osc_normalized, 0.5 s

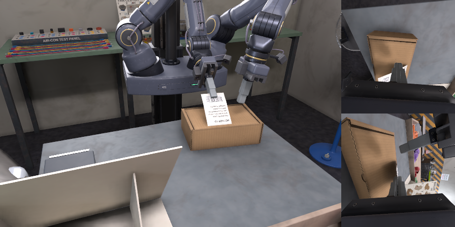R 482 22 137, 86 -5 -50, 50 -2 86, 0. L 532 97 139, 4 -24 -97, 100 -6 5, 0. Base. Camera 1225 -286 495, -86 19 -47, 22 97 -1

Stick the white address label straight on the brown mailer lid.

[-0.095, 0.001, -0.241, 0.000, 0.000, 0.000, 1.00, -0.012, -0.452, -0.217, -0.023, 0.022, -0.020, 1.00, 0.000, 0.000, 0.000]
